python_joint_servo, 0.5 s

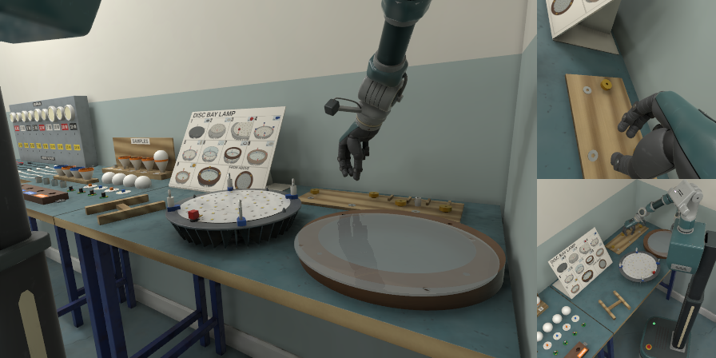R joints 50 84 -89 88 123 -17 -51, 449 -456 91, 4 -3 -100, 92 40 2, 27, tips 15 26 125, 23 68 125, 6 68 125, -10 40 66, -22 39 59. Torso joints 822. Base. Camera -351 -407 249, 96 20 -21, 19 -98 -5
arm.servo_j([0.865, 1.471, -1.546, 1.533, 2.140, -0.290, -0.889])
arm.gripper.move(0.027)
arm.move_thumb(0.015, 0.026, 0.125)
arm.move_index(0.023, 0.068, 0.125)
arm.move_middle(0.006, 0.068, 0.125)
arm.move_ring(-0.010, 0.040, 0.066)
arm.move_little(-0.022, 0.039, 0.059)
torso.move(0.822)
base.move(0.000, 0.000, 0.000)

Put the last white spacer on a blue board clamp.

arm.servo_j([0.802, 1.405, -1.491, 1.167, 2.294, -0.316, -0.764])
arm.gripper.move(0.026)
arm.move_ring(-0.010, 0.041, 0.065)
arm.move_little(-0.021, 0.039, 0.060)
